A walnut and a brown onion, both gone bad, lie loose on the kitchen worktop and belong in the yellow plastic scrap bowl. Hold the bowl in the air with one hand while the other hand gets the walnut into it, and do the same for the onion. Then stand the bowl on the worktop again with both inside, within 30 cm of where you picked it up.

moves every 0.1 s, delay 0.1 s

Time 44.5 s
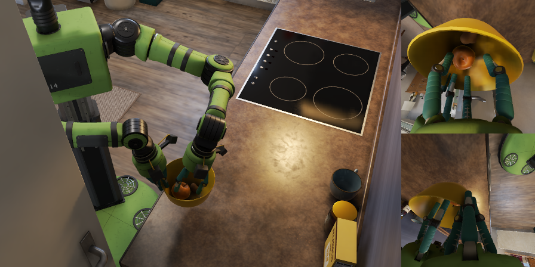C548 R472739416524597500403524510007e389675413 L490737416470595489588522457064e512695491

L523450516500500500496
L529461524500499497500
L534475532499498495494
L535490535498497493500
L532498534498497493500
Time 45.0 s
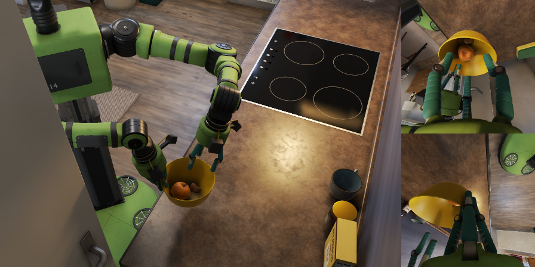C548 R472739415524597500403524510007e389675413 L501721424474596487589518458064e515688497

L522506524498497494500
L511510513499498496500
L504509504
L501506500
L500502499500500499500
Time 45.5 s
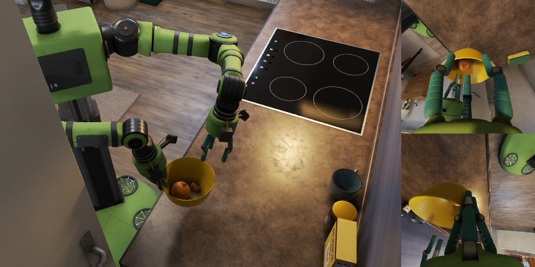C548 R472739416524597500403524510007e389675413 L508724432481597484591512461058e517686509

hold
hold
hold
L498509499500500500497
L497518497500500500496
